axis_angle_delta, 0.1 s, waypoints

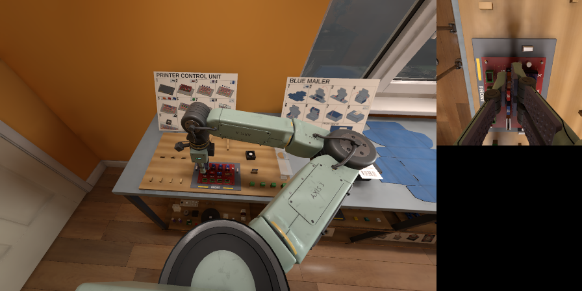R 554 88 71, 0 0 -100, 100 1 0, 4. Base. Head 4 48. Camera 234 5 568, 67 5 -74, 7 -100 0

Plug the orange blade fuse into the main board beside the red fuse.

position: -0.1 -0.2 -0.4; rotation: -0.24 -0.01 -0.97 0.4; gripper: 0.0
base: 0.0 0.0 0.0
head: 0.4 0.0
